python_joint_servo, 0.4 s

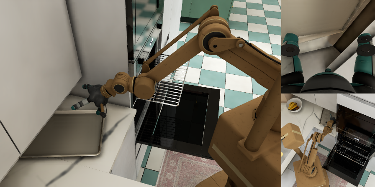R joints -52 60 138 1 38 -1, 529 644 110, 47 63 -62, 38 49 79, 133, tips 0 -80 120, 70 40 120, -70 40 120. Torso joints 192. Camera -274 791 874, 65 -35 -68, -47 -88 0
arm.servo_j([-0.908, 1.054, 2.404, 0.021, 0.667, -0.023])
arm.gripper.move(0.133)
arm.move_thumb(0.000, -0.080, 0.120)
arm.move_index(0.070, 0.040, 0.120)
arm.move_middle(-0.070, 0.040, 0.120)
torso.move(0.192)

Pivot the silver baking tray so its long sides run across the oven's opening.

arm.servo_j([-0.907, 1.059, 2.411, 0.021, 0.665, -0.024])
